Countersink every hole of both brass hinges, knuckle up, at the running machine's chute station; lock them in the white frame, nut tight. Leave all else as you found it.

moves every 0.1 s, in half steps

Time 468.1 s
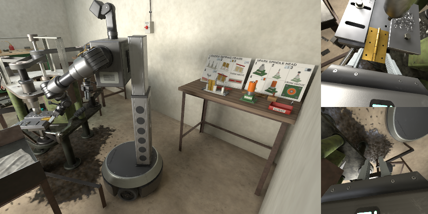C527 R337651587492599489583501444025e338551648 L277675540432573492488500599062e334590488

R500500500500500500540
R500500500500500500540
R500500500500500500540
R500500500500500500539
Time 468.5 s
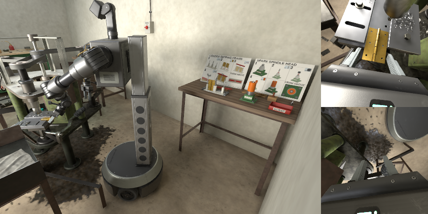C527 R337651587492599489583501444057e338551648 L277675540432573491488500599075e334590488

hold
hold
hold
L502498500
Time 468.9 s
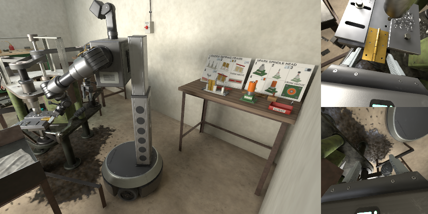C527 R337651587492599489583501444081e338551648 L277675540432573492488500599075e334590488

L504490500
L506478499
L508464499
R500498496 L508460499500502500460
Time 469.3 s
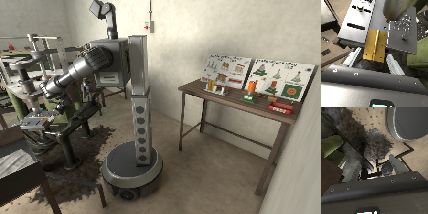C527 R337651587492599489583501444081e338551648 L278671540432573492488500599075e333589486

R496500478 L504470498500506500460
R492504455 L498486496500514498460
R485508423 L489496493500522498460
R481514403 L485498489500528496460
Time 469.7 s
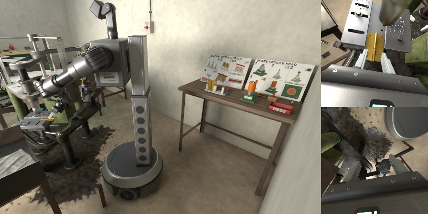C527 R335652579492599489583501444081e335552640 L278667539432573497497501600035e330586481

R481528405e471526406 L487498487500532496466e476456462
R485542423e481534424 L487496487499536494500
R489558453498500500500e495548450 L487496489500534496500
R493568473e503554470 L489496491500530496500
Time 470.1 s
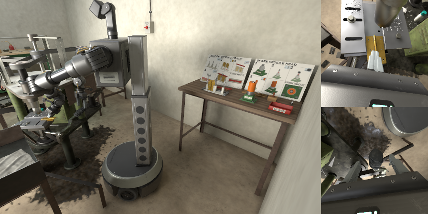C527 R332659564492599489583500444081e330559624 L275667537436575512520501598000e326577474

R495574488 L491498493500524496500
R495572492 L491498495502518498500
R497564494 L492508497
R500552496 L490516499
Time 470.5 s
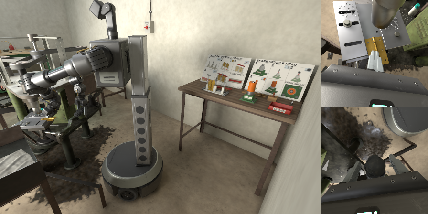C527 R331674561493599488583500445081e332570621 L273667535439576520532500595000e325575470

R500530498 L490522501
R500512500 L494522499
L498520498
L498516498500500500500
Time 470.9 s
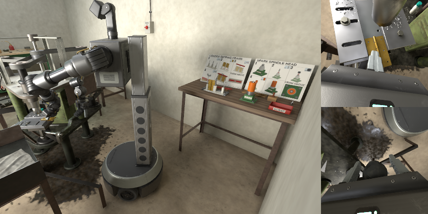C527 R331678561492599488583500444081e333573620 L272671535439576521532500595000e326577471

L498512500
L498508500
L490508497
L477508494
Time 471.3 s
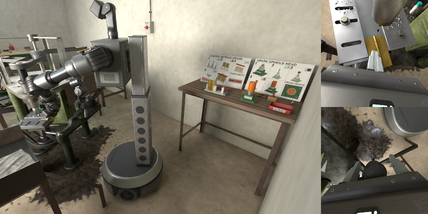C527 R331677561492599488583500444081e333573620 L271672535439576521532500595000e326578472

L469508493
L467508493
L469508493
L471508493
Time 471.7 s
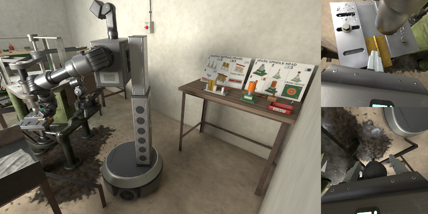C527 R331677561492599488583500444081e333573620 L265672534439576521532500595000e326578473

L481508494
hold
hold
hold
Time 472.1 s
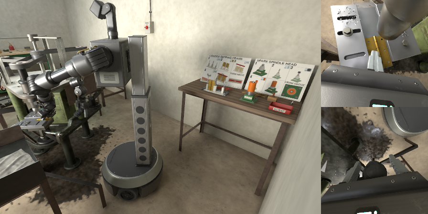C527 R331677561492599488583500444081e333573620 L263672534439576521532500595000e326578474

hold
hold
hold
hold
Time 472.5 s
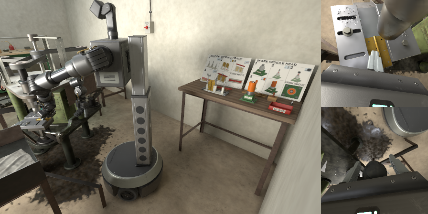C527 R331677561492599488583500444081e333573620 L263672534439576521532500595000e326578474

hold
hold
hold
hold
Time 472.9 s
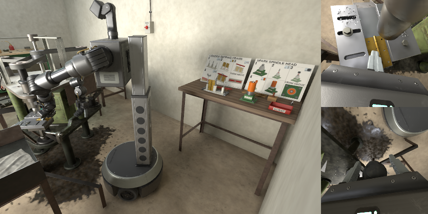C527 R331677561492599488583500444081e333573620 L263672534439576521532500595000e326578474

hold
hold
L500496496
L504486496
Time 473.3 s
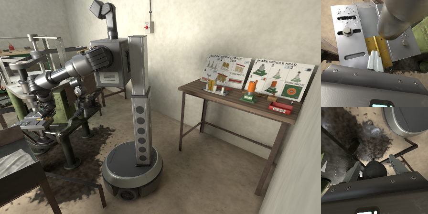C527 R331677561492599488583500444081e333573620 L263672534439576521532500595000e326578474

L522480500
L549482505
L567484508
L569484507
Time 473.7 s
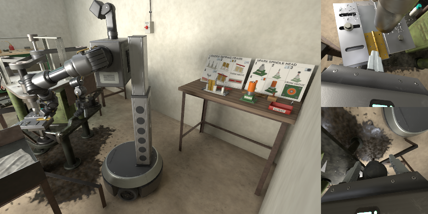C527 R331677561492599488583500444081e333573620 L271668534439576521532500595000e326576469

L549474505
L528464501e493476487
L508472499e493478493
L504488500e496488500
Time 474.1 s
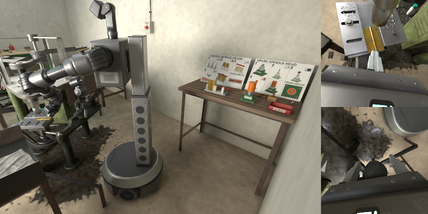C527 R331677561492599488583500444081e333573620 L278662535439576521532500595000e324572466

hold
L500500502
hold
hold
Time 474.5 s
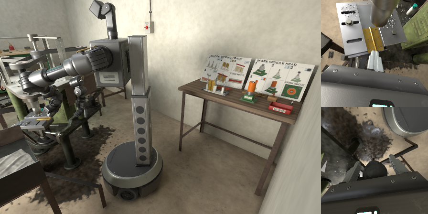C527 R331677561492599488583500444081e333573620 L278662535439576521532500595000e324572467

hold
hold
hold
hold
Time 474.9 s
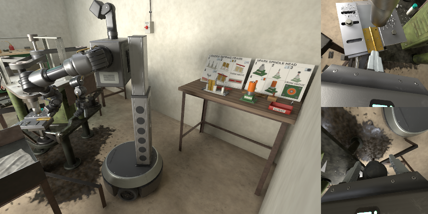C527 R331677561492599488583500444081e333573620 L278662535439576521532500595000e324572467

hold
hold
hold
hold
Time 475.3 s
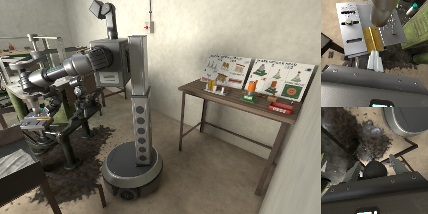C527 R331677561492599488583500444081e333573620 L278662535439576521532500595000e324572467

hold
hold
hold
R500502502
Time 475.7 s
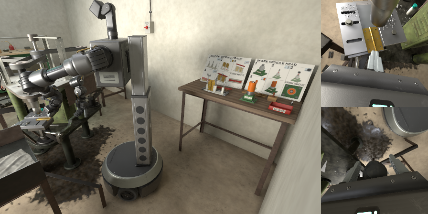C527 R331677561492599488583500444081e333573620 L278662535439576521532500595000e324572467

R501512506
R503526512
R504542520e511524507
R507560531e515534511
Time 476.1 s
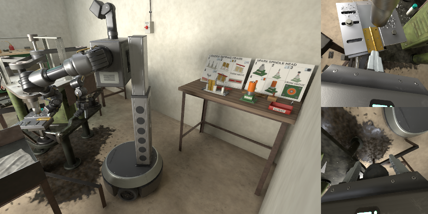C527 R331681563492599489583500444081e334575621 L278662535439576521532500595000e324572467

R507574533
R507578529
R504574524
R504570520e533558511
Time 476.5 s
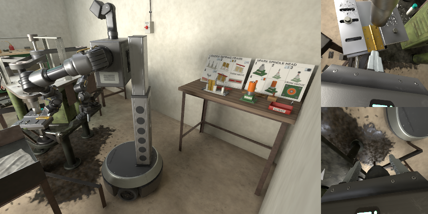C527 R332694568492599488583500445081e338583623 L278662535439576521532500595000e324572467

R503566514e533556505
R503560510
R501546506
R500530502
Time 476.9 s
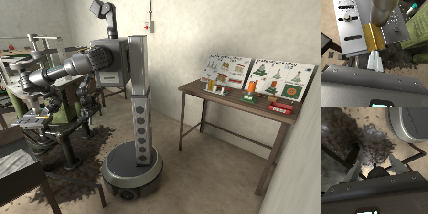C527 R333704571493599488583500445081e343591624 L278662535439576520532500595000e324572467

R500522500
R500520500
R500522500
R500522500
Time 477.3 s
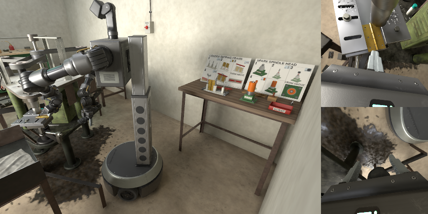C527 R333706571492599488583500445081e344593624 L278662535439576521532500595000e324572467

R500522500
R500524500
R500526500
R502526500
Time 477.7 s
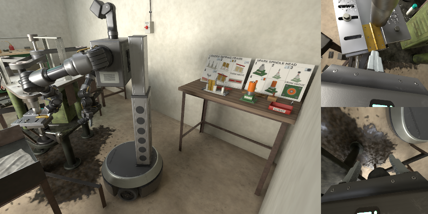C527 R333708571492599487583500445081e344594623 L278662535439576521532500595000e324572467

R502528500
R502528500
R502526500
hold
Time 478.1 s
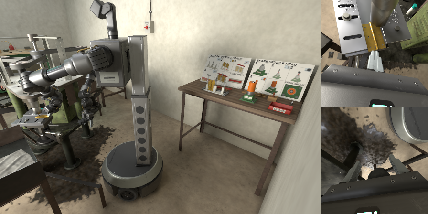C527 R333709571492599487583500445081e345595623 L278662535439576521532500595000e324572467

hold
hold
hold
hold
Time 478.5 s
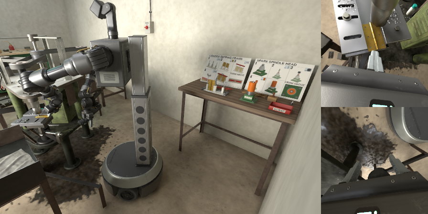C527 R333709571492599487583499445081e345595623 L278662535439576521532500595000e324572467

hold
hold
R500510500
R500500500
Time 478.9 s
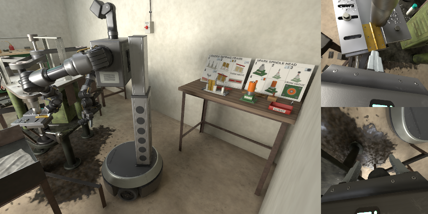C527 R333709571492599487583499445081e345595623 L278662535439576521532500595000e324572467

R500488498
R500472496e486480499
R499450490e478466502
R499434486e474458502
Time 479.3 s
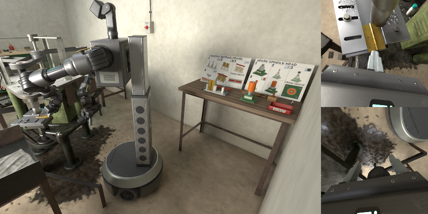C527 R333702570492599488583500444081e342591625 L278662535439576520532500595000e324572467

R496428480
R496432478 L498504500
R496436474 L494518501
R496444474 L490534501
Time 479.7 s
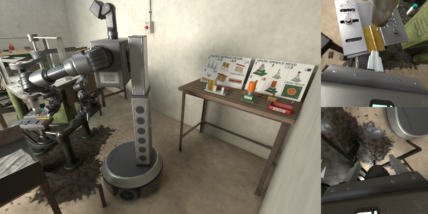C527 R332687566492599488583500444081e338582625 L278663535439576521532500595000e325572467

R496456476 L480532500
R496468480e486476479 L468518497
R496478484 L459510496
R497486488 L460510498
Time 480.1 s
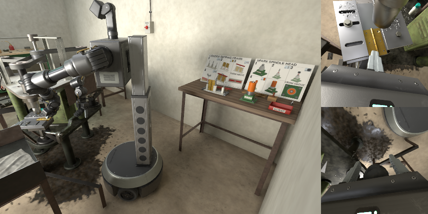C527 R331679562492599489583500444081e335576622 L272668535439576520532500595000e325575470

R497490490 L470514499
L482516500
L494518499
L498516500
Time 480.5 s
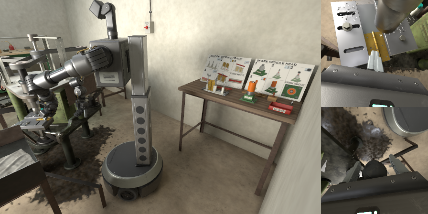C527 R331677561492599488583500444081e334576622 L268671535439577521532500595000e326577472

L500512500
L498506500
L490506501
L476506500
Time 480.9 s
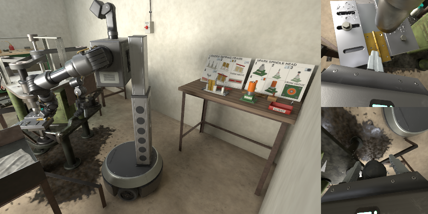C527 R331677561492599488583500444081e334576621 L267672534439576521532500595000e326578473

L466506499
L466506497
L468506499
L470506499
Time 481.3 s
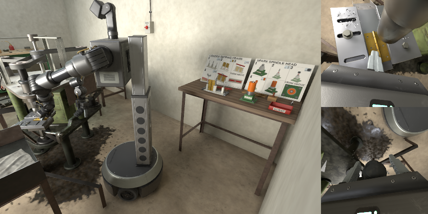C527 R331677561492599488583500444081e334576621 L260672534439576521532500595000e327579476

L480506500
hold
hold
hold
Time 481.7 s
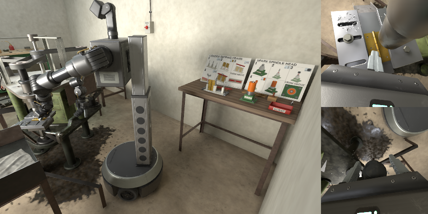C527 R331677561492599488583500444081e334576621 L258672534439576520532500595000e327579477

hold
hold
hold
hold
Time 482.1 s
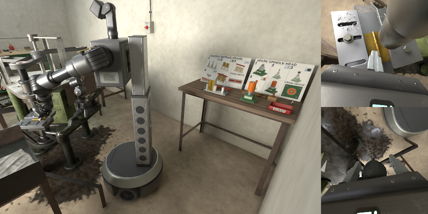C527 R331677561492599488583500444081e334576621 L258672534439576520532500595000e327579477

hold
hold
hold
hold
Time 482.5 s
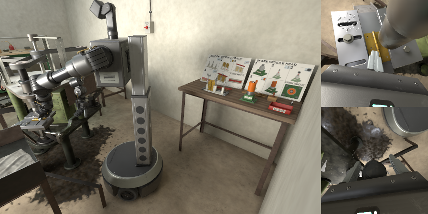C527 R331677561492599488583500444081e334576621 L258672534439576520532500595000e327579477

hold
hold
L498504502
L498494502
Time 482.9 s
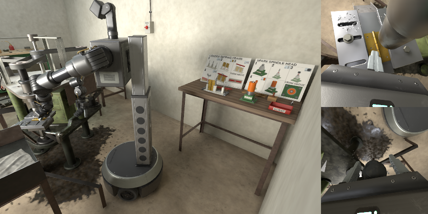C527 R331677561492599488583500444081e334576621 L258672534439576520532500595000e327579477

L502484502
L518480500
L540486500
L560490502
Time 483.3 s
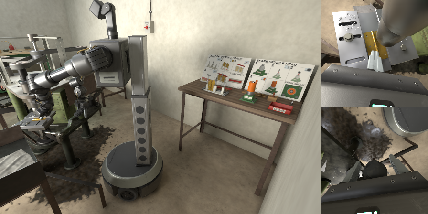C527 R331678561492599488583500444081e334576622 L262669534439576520532500595000e326576474

L573492503
L571492503
L562490502e496488482
L542476502e495482486
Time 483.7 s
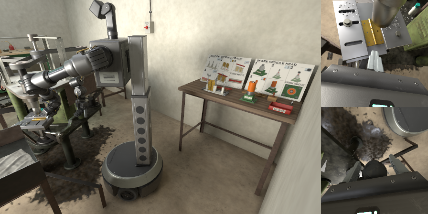C527 R331678561492599488583500444081e334576622 L275667535439576521532500595000e325575469

L522466500
L508474499
hold
L500500500
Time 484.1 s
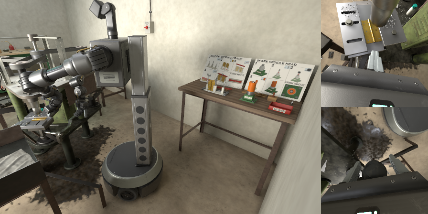C527 R331678561492599488583500444081e334576621 L278662535439576520532500595000e324572467

hold
hold
hold
hold
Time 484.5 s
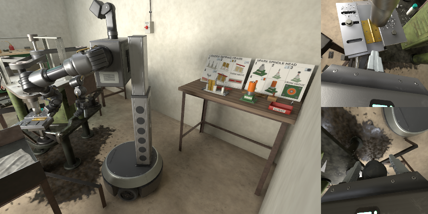C527 R331678561492599488583500444081e334576621 L278662535439576521532500595000e324572467

hold
hold
hold
hold
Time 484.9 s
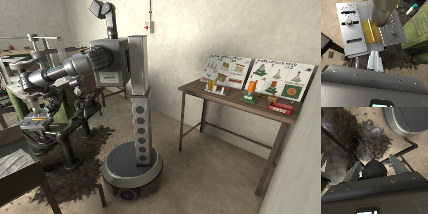C527 R331678561492599488583500444081e334576621 L278662535439576520532500595000e324572467

hold
hold
hold
hold
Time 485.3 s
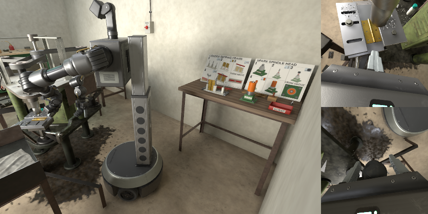C527 R331678561492599488583500444081e334576621 L278662535439576521532500595000e324572467

hold
R503512508
R504526516
R504544524
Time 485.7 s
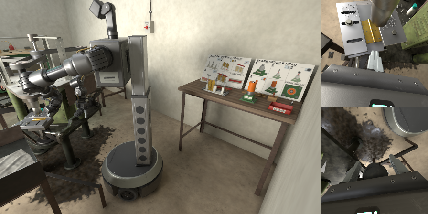C527 R331679561492599488583500444081e335577622 L278662535439576521532500595000e324572467

R505560532
R507574533
R507578531e523544510
R504576526
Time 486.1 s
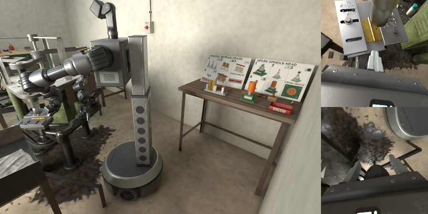C527 R332691567492599489583500444081e339584625 L278662535439576520532500595000e325572467

R504570520
R503564514
R503558512
R501542506
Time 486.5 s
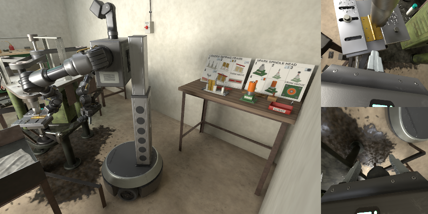C527 R333702570492599488583500445081e342590625 L278662535439576521532500595000e324572467

R500530504 L500500500
R500522502
R500522502
R500520502
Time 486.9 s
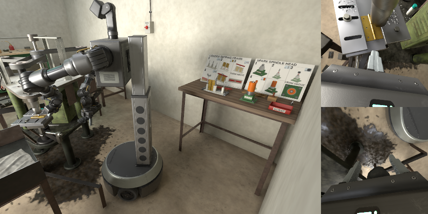C527 R333705571492599488583500445081e344593624 L278662535439576521532500595000e324572467

R500520502
R500522502
R500524502
R502526502
